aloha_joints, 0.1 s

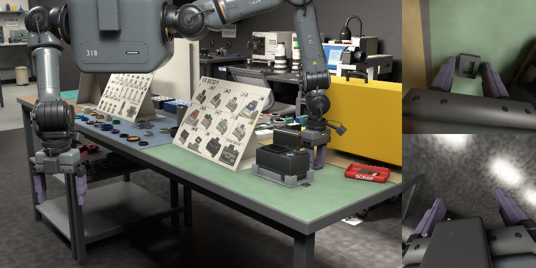R joints 25 -9 -30 83 15 -110 16, 511 -10 957, 0 0 -100, 0 -100 0, 94. L joints 11 111 -104 104 3 7 -49, -4 648 894, 0 0 -100, 72 -70 0, 47. Torso joints 683. Base. Camera 1501 492 1393, -96 -15 -26, -15 99 -2
[0.189, 1.941, -1.820, 1.808, 0.046, 0.126, -0.854, 0.50, 0.436, -0.156, -0.523, 1.453, 0.265, -1.917, 0.287, 1.00, 0.683, 0.000, 0.000, 0.000]

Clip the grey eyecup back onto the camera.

[0.188, 1.941, -1.821, 1.808, 0.047, 0.126, -0.854, 0.12, 0.436, -0.156, -0.523, 1.453, 0.265, -1.917, 0.287, 1.00, 0.683, 0.000, 0.000, 0.000]
